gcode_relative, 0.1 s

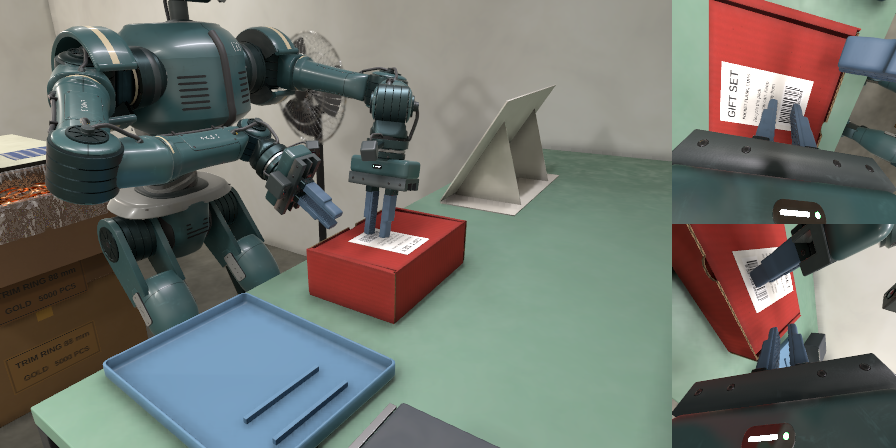R 470 -83 133, 85 -1 -52, 52 -1 85, 13. L 516 -14 98, 0 -22 -98, -100 1 0, 20. Base. Camera 934 -671 401, -57 74 -35, 80 60 -3

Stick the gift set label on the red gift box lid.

T2 G91 G1 X0.0 Y0.0 Z0.0 A0.0 B0.0 C0.0 S19.6
